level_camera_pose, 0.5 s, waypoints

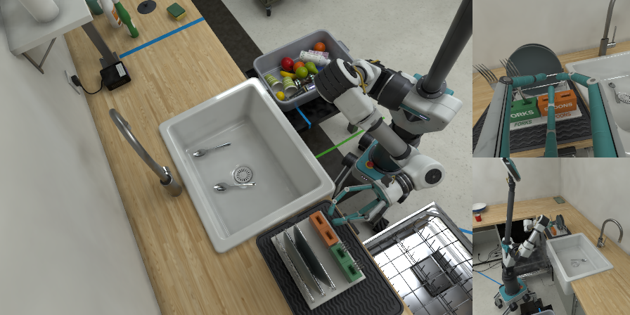R 158 975 260, -90 20 -39, -19 63 75, 24, tips 0 -18 199, 16 9 199, -16 9 199. Base. Camera 1285, -13 89 44, 99 14 0
R540744315410520461481563575024t500500500i500500500m500500500 B500500500

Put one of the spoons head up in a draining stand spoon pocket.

R513747333418544465533588534024t500501500
